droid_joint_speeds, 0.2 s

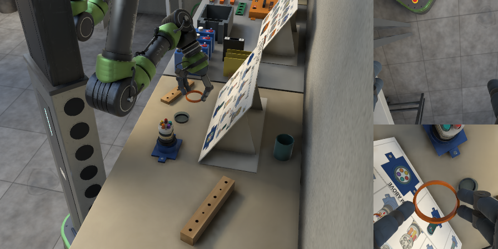R joints -29 -33 136 -41 -106 -91, 257 -204 1034, 0 1 -100, -32 95 1, 52, tips 0 -35 145, 12 34 146, -12 34 146. L joints 31 -16 126 -42 -105 -104, 274 419 1042, 0 0 -100, -51 86 0, 126, tips 0 75 145, 12 -74 147, -12 -74 147. Torso joints 813. Base. Camera -372 -1102 1802, 43 64 -64, 83 -56 0

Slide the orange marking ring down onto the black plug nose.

[-0.01, -0.01, 0.01, 0.00, 0.00, 0.01, 0.71, 0.000, 0.000, 0.000, 0.000, 0.000, 0.000, 0.000, 0.000, 0.000, 0.01, -0.01, 0.01, 0.00, 0.01, 0.00, 0.00, 0.000, 0.000, 0.000, 0.000, 0.000, 0.000, 0.000, 0.000, 0.000, 0.000, -0.057, 0.061, -0.36]
